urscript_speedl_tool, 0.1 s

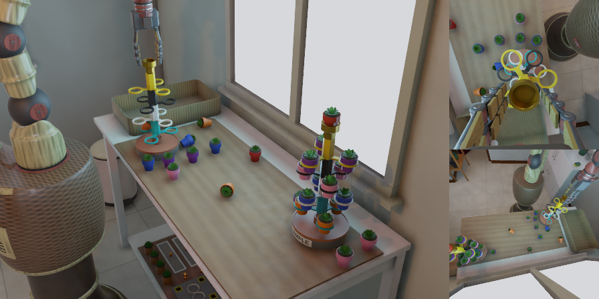R -290 590 1694, 0 100 0, -94 0 -35, 60. Base. Camera 992, -1 50 87, 100 2 0

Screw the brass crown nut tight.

speedl(in_tool([0.004, 0.003, 0.002, -0.02, -0.03, -2.20]), a=5)
rq_move(139)
set_base([0.000, 0.000, 0.00])
